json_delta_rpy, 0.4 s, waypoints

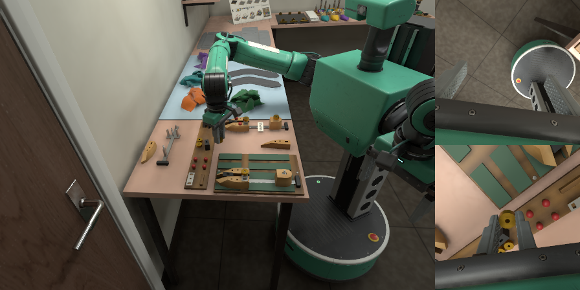R 585 -91 934, 0 0 -100, 83 55 0, 22. L 398 400 1058, 0 0 -100, 0 -100 0, 110. Base. Camera 828 599 1492, -25 -74 -63, -93 37 -7

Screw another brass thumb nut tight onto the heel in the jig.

{"right": {"position": {"x": -39.9, "y": 57.2, "z": -0.5}, "rotation": {"roll": 0.4, "pitch": 0.3, "yaw": 34.8}, "grip": 0.00}, "left": {"position": {"x": 0.1, "y": -0.2, "z": 0.1}, "rotation": {"roll": 0.1, "pitch": -0.1, "yaw": 0.0}}, "base": {"forward": -0.1, "left": 0.0, "turn_left": 0.0}}
